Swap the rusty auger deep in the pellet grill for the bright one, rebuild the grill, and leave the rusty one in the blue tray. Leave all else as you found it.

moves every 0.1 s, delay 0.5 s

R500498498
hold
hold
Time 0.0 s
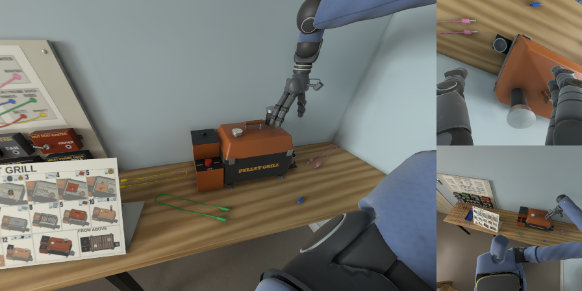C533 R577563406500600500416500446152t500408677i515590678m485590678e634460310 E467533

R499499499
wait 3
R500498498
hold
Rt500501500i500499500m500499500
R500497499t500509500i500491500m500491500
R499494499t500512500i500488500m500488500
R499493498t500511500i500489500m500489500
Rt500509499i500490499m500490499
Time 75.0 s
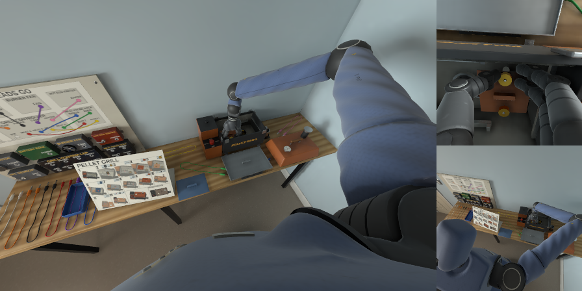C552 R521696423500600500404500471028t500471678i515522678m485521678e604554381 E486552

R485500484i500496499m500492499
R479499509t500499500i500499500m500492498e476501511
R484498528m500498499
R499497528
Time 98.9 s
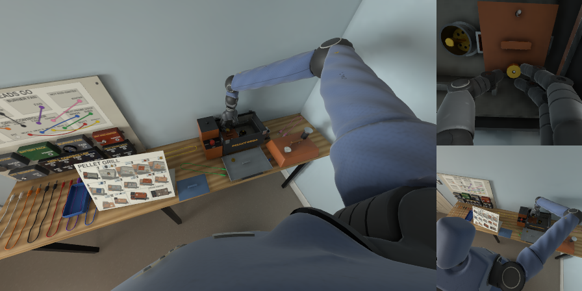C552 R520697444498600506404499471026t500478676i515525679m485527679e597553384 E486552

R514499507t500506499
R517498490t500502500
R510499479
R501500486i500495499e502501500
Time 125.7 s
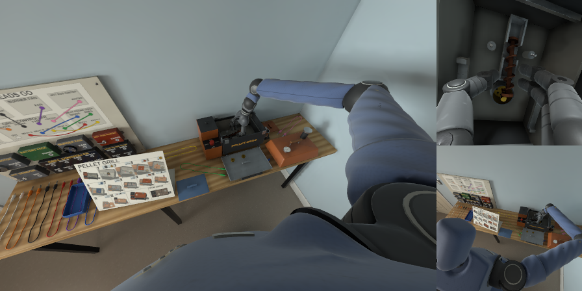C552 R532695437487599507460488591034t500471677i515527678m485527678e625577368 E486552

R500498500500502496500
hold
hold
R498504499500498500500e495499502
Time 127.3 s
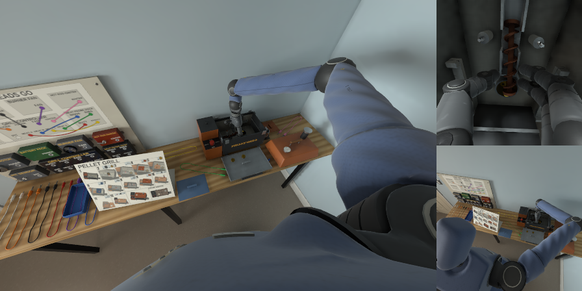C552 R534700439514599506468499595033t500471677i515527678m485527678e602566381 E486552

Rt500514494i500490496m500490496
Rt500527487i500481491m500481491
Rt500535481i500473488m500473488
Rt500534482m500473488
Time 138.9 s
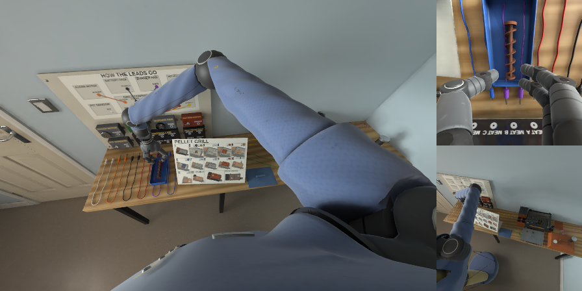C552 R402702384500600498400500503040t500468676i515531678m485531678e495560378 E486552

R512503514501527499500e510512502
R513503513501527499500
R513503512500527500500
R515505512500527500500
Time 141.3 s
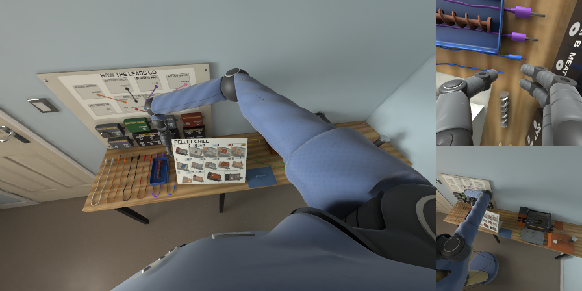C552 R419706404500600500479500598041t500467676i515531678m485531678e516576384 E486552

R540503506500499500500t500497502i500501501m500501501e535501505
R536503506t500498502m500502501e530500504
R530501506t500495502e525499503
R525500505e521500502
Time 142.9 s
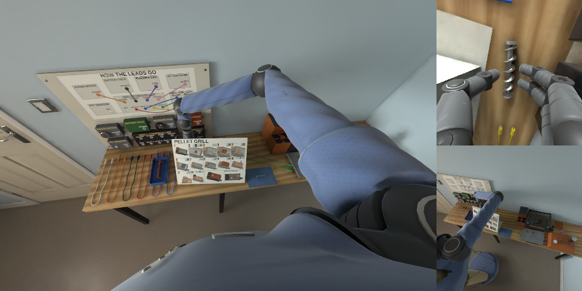C552 R453711409500600500476500597036t500470677i515528678m485528678e546575389 E486552

R499504499
R499503499
R499503499
R499503499
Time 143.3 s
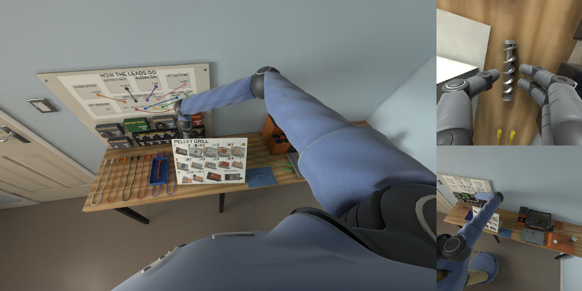C552 R453714410500600500476500597036t500470677i515528678m485528678e546577388 E486552

R500503499
R500499499i500501500
R499498498
hold
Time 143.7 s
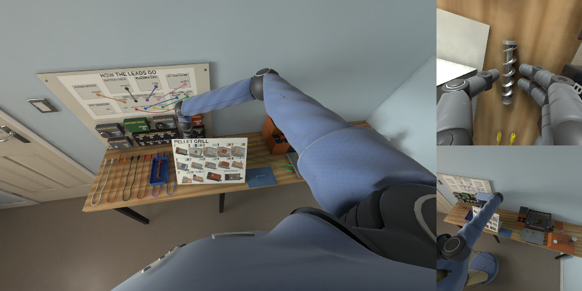C552 R453716410500600500476500597036t500470677i515528678m485528678e545579388 E486552

R499499499
hold
hold
R500498498499500500500
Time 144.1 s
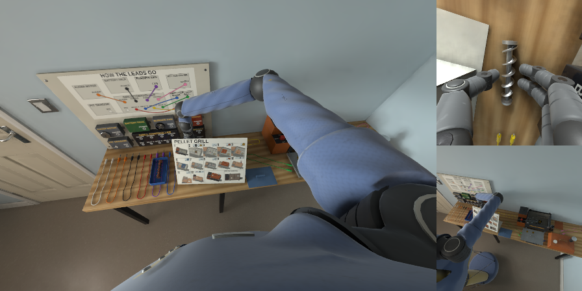C552 R453717410500600501476500597036t500470676i515528678m485528678e545579388 E486552

R500497497t500504500i500496500m500496500
Rt500505500i500495500m500495500
Rm500495500
Rt500505500i500495500m500495500
Rt500505500i500495500m500495500
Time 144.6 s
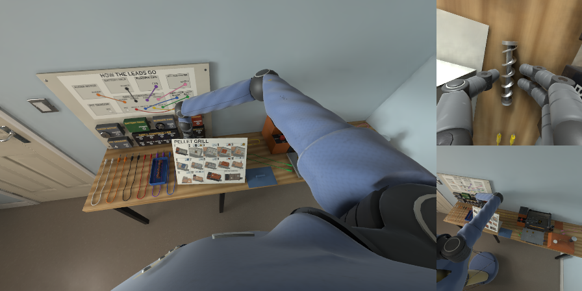C552 R453716410500600500476500597036t500470676i515528678m485528678e545579388 E486552

Rt500505500i500495500m500495500
Rt500501500i500499500m500499500
Rt500511496i500492497m500491497
Rt500523489i500483493m500482492
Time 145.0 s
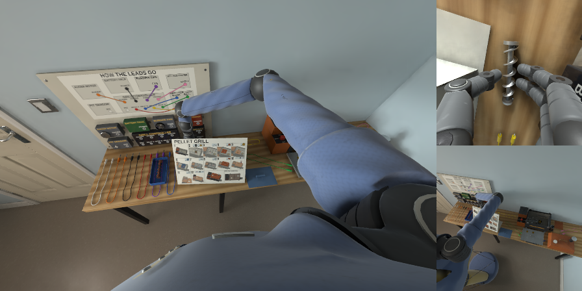C552 R453716409500600500476501597026t500475676i515524678m485523678e546579388 E486552

Rt500532484i500475490m500474489
Rt500530485i500476490m500475489
Rm500475489
Ri500476490
hold
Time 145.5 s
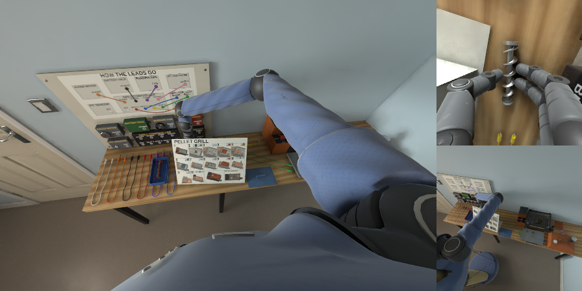C552 R453716409500600500476501597022t500477677i515521678m485521679e546579388 E486552

hold
R504492498
R510487497500501500500
R523487498
R535488498
R544482500e543486501
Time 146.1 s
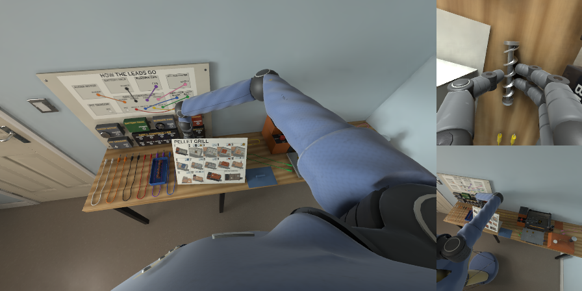C552 R453716409500600500476501597019t500479676i515520678m485520678e546579388 E486552

R547474501e547480500
R540460501500498500500e541473500
R528449501500496500500e531467500
R520442501499496499500e525465499
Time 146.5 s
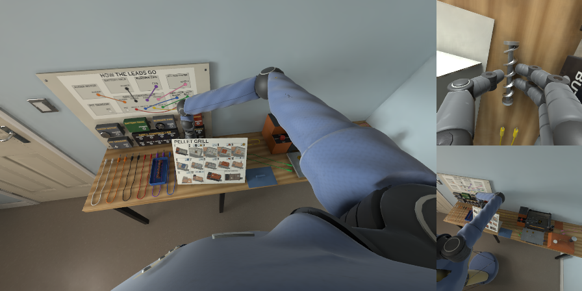C552 R460712409500600500477500597019t500479676i515520678m485520678e557576389 E486552

R518441499499497499500e523466498
R519440500500497499500
R521441500499496499500e526466495
R525444500499496499500e527467492
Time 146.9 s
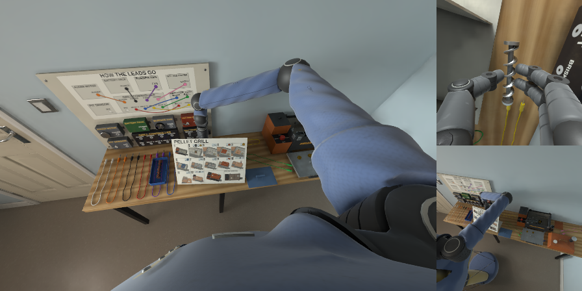C552 R478699409499600500475500597019t500479676i515520678m485520678e575564388 E486552

R529446500499496499500e530468490
R530453499499496499500e529476489
R528457501e529474488
R524470499499498499500e522475489
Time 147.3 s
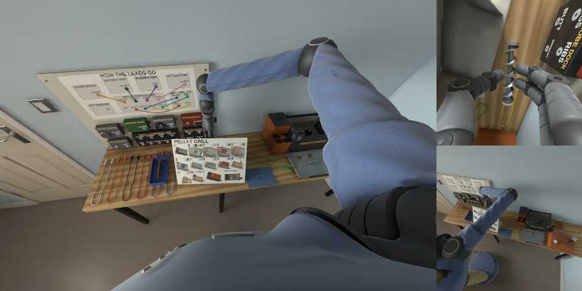C552 R486677410500600501471499596019t500479676i515520678m485520678e585552387 E486552

R518477499499497499500e515474491
R509487500e507483495
R502495499e501495499
hold
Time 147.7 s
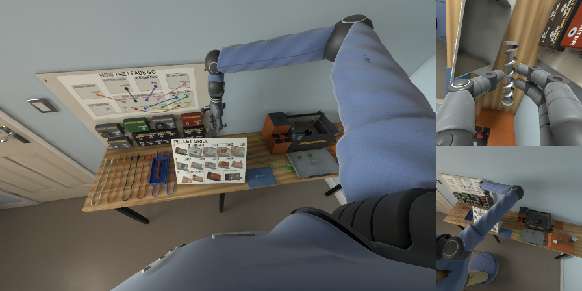C552 R500652410500600500464500593019t500479676i515520678m485520678e601536381 E486552

hold
hold
B500497499
B500492498
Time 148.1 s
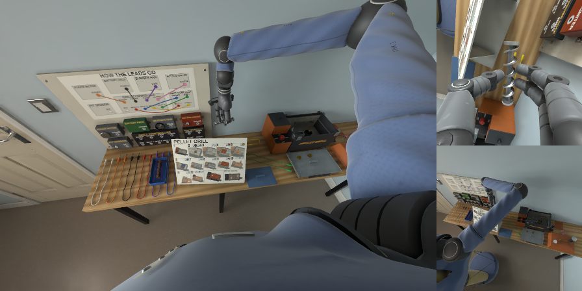C552 R506645410500600499462501592019t500479676i515520678m485520678e604528379 E486552

R500498499 B499486496
B499480495
B499474493
B499469491
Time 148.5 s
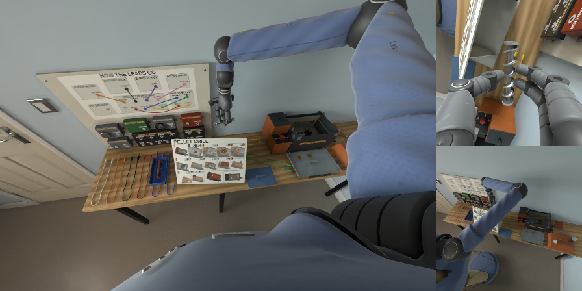C552 R507645410500600499462501592019t500479676i515520678m485520678e605528379 E486552

B499465490
B498461490
B498458489
B498455487
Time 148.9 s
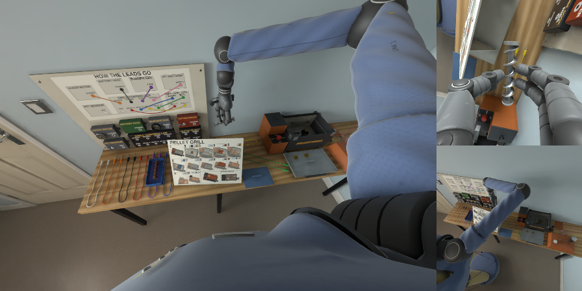C552 R507645410500600499462501593019t500479676i515520678m485520678e606528379 E486552

B498454486
B497452486
B497451487
B498452487
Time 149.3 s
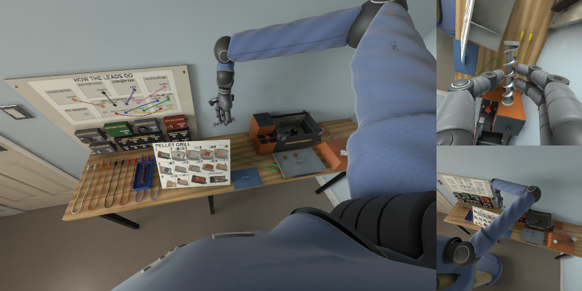C552 R507645410500600499462501593019t500479676i515520678m485520678e608528379 E486552

B498452486
B498454487
B498456488
B498459488
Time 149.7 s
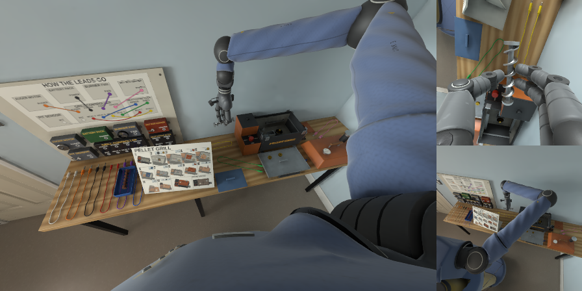C552 R507645410500600499462501593019t500479676i515520678m485520678e608528379 E486552

B498462489
B499467491
B499472492
B499477493
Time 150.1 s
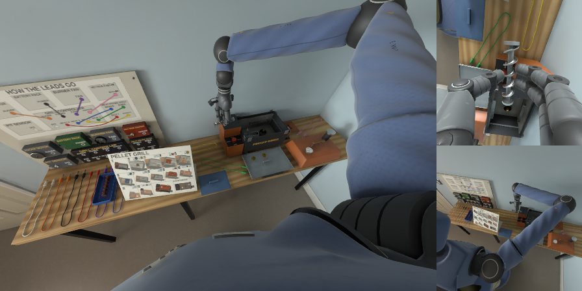C552 R506645410500600499462501592019t500479676i515520678m485520678e607528379 E486552

B499482495
Rt500529486i500475489m500474489 B499488497
B500494499
hold
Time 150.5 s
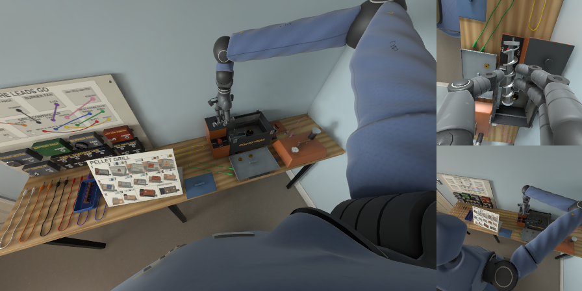C552 R506645410500600499462501592019t500479676i515520678m485520678e605528379 E486552

hold
hold
hold
R502499501
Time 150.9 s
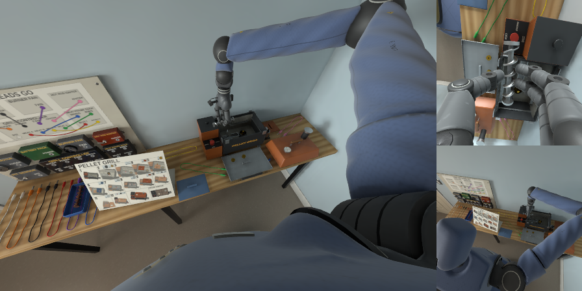C552 R506645410500600499462501592019t500479676i515520678m485520678e603528379 E486552

R508504513500502500500e498491499
R515511527501503500500e499493499
R520519537502504500500e503506500
R522528539502505500500e503518502
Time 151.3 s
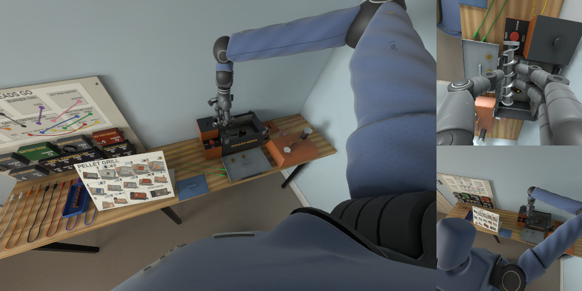C552 R506645410500600499462501592019t500479676i515520678m485520678e604528379 E486552

R519538534501505500500e500524504
R515545525501503500500e498529505
R508552514e495532506
R503554506
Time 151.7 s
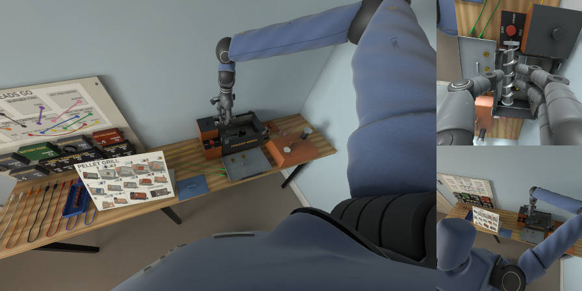C552 R510648417500600499464501593019t500479676i515520678m485520678e604526379 E486552

R500551501
R499545498
R498536497
R499526498
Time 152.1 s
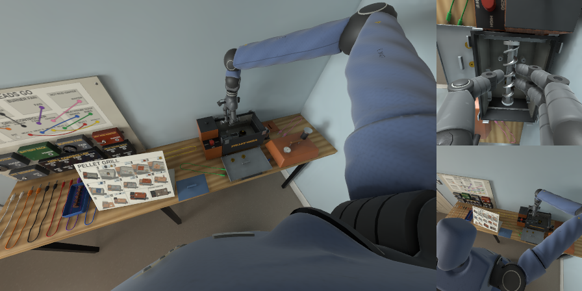C552 R519667433500600500470500595019t500479676i515520678m485520678e602538381 E486552

R499513498
hold
hold
hold
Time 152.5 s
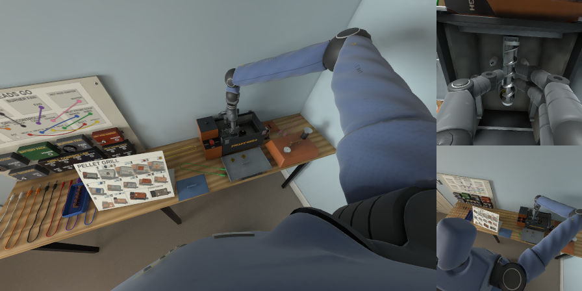C552 R520689434501600500470500595019t500479676i515520678m485520678e599551383 E486552

hold
hold
R500498500
hold
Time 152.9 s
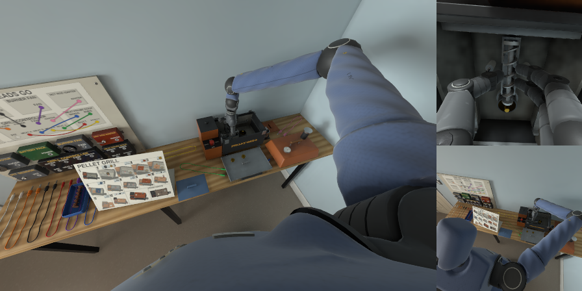C552 R520695433501600501470500595019t500479676i515520678m485520678e599553383 E486552

hold
hold
R500502497508500506500
R499507495514501511500
R501508494509501510500
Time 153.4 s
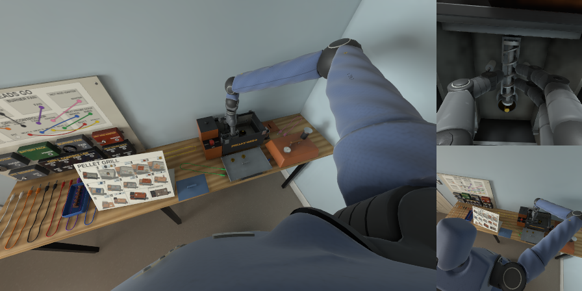C552 R520695434501600501470499595019t500479676i515520678m485520678e599553383 E486552

R500507497
R499504500501500502500
R500502500
R501503499501500497500
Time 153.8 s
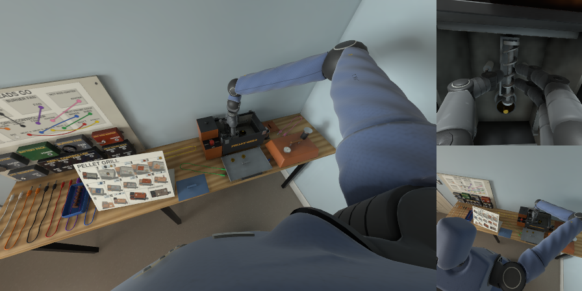C552 R520697433493599511471487595019t500479676i515520678m485520678e609556379 E486552

R500503498502500494500
R498502497502500495500
hold
R500501496
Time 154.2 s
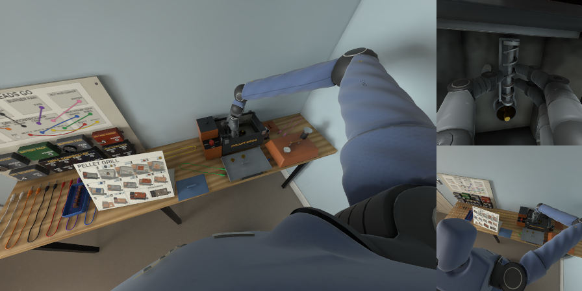C552 R520699434489598514472484595018t500479675i515520678m485520678e612558378 E486552

hold
Rt500528487i500474489
hold
R500500497501500499500
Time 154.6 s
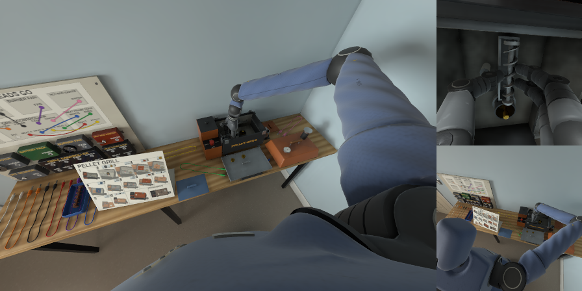C552 R520700434495599515471484594018t500480675i515521678m485520678e608558379 E486552

R499495497496500498500
R499489498492500496500e481493508
R499485500491501496500e478491509
R498486501492501497500
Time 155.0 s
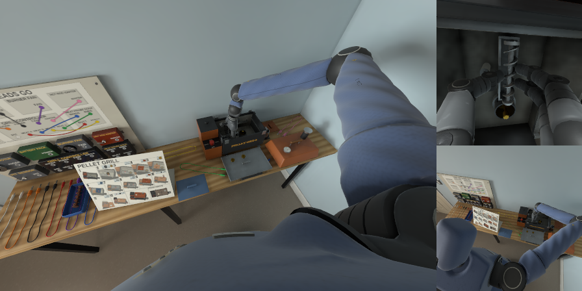C552 R520699434495599515471484594018t500480675i515521678m485521678e608558379 E486552

R499492500496500498500
hold
R500497499
hold
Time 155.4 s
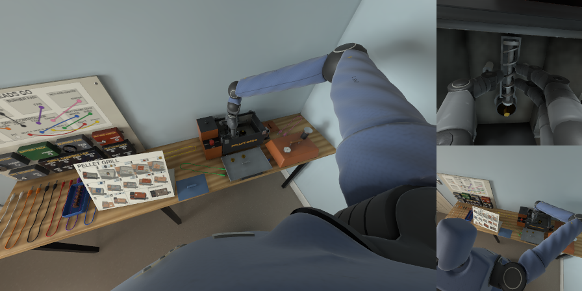C552 R520697434499600505470495595018t500479676i515520678m485520678e602555382 E486552

R499498498501500501500
R498502497507500506500
R498505495513500510500
R500507495510501508500
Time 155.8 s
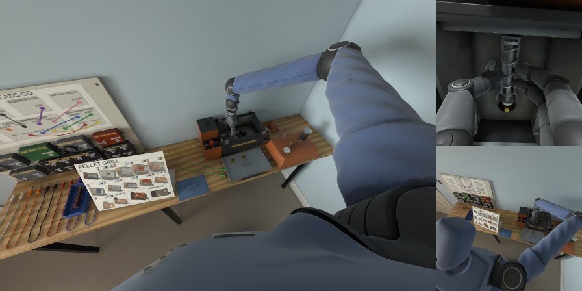C552 R520696434500600501470499596018t500479676i515520678m485520678e600555383 E486552

R501506498503501505500
R500504500
R501502500500500500500
R500501499502500497500
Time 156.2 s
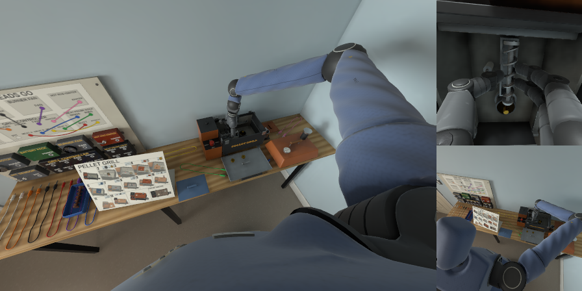C552 R520698433493599511471488595018t500479676i515520678m485520678e609557379 E486552

R499502498503500494500e485498507
R499502497502500495500
R498501497
hold
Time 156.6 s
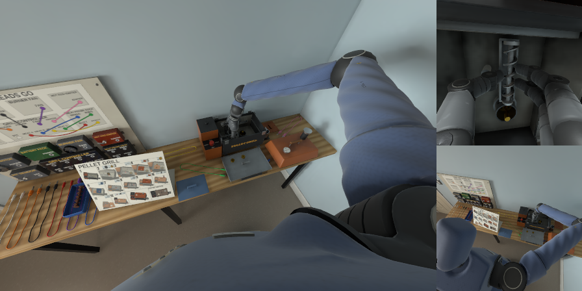C552 R519700434489598513472484595018t500479676i515520678m485520678e611560378 E486552

R500501496
hold
hold
R499498499500500500500
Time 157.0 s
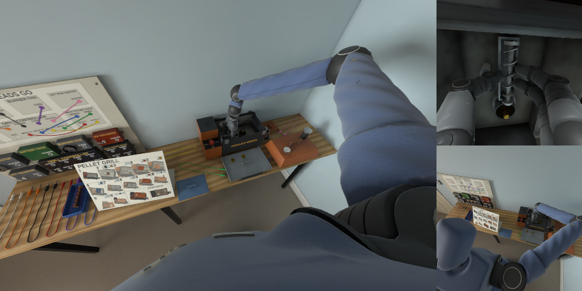C552 R520700434495599515471484594018t500480676i515520678m485521678e607557380 E486552

hold
hold
hold
Rt500525489i500477490m500476490
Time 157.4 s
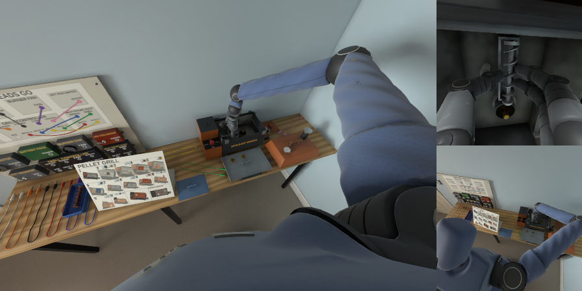C552 R520700434495599515471484594018t500480676i515521678m485521678e607558380 E486552

Rt500512496i500489496m500489496
Rt500499500i500501500m500501500
Rt500498500i500502500m500502500
Rt500497500i500503500m500503500
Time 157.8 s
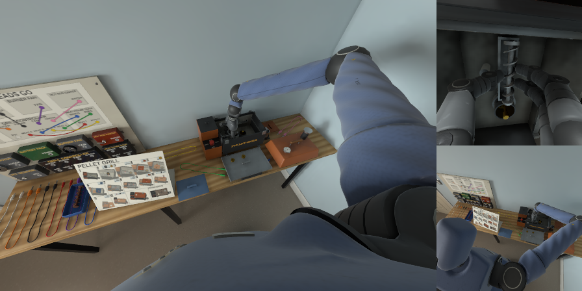C552 R520700434495599515471484594018t500480676i515520678m485520678e607558380 E486552

Rt500497500i500502500
hold
Rt500496500m500501500
hold
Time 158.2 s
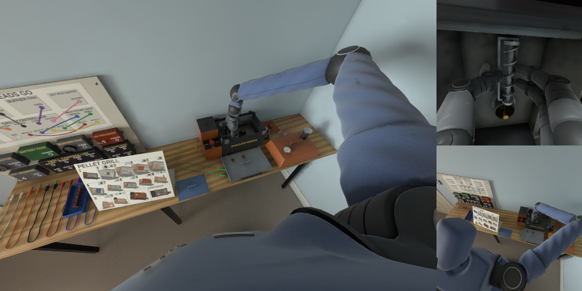C552 R520700434495599515471484594021t500479676i515522678m485522678e607557380 E486552

Rt500495501
Rt500495501
R500486497501500500500
R501468496t500495501
